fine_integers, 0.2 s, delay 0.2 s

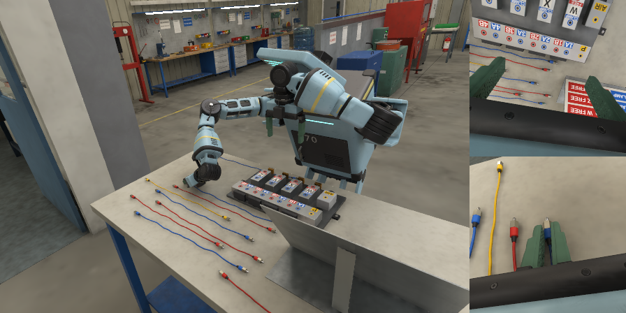R 530 -456 19, -1 -86 -51, -100 0 1, 11. L 432 23 307, 0 0 -100, 0 100 0, 110. Base. Camera 1187 481 686, -65 -61 -45, -64 76 -10
53025,-45551,1904,15867,-15833,8969,1059,43215,2332,30697,2,31389,-21,11000,0,0,0

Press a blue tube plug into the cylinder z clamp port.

52113,-43758,7834,17548,-16902,7489,0,43183,2340,30741,1,31382,-20,11000,4,1,1
